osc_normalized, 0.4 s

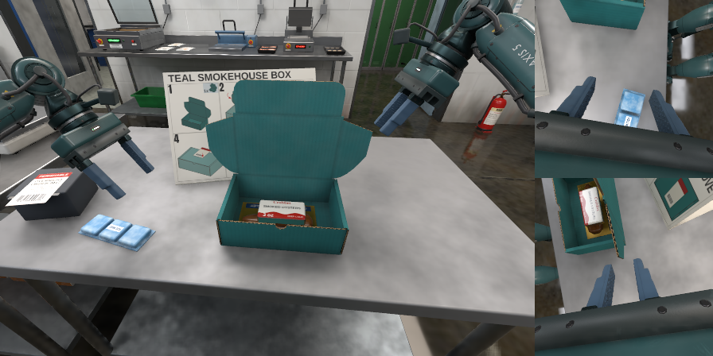R 599 -192 213, -1 48 -88, 100 1 -1, 28. L 480 303 134, -8 -53 -84, -99 15 0, 76. Base. Head 5 36. Camera 117 7 412, 81 7 -58, 8 -100 0

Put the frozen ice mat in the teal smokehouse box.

[0.000, 0.000, 0.000, 0.000, 0.000, 0.000, 0.49, -0.100, 0.521, -0.120, -0.059, 0.000, -0.068, -0.39, 0.000, 0.000, 0.000, 0.000, 0.000]
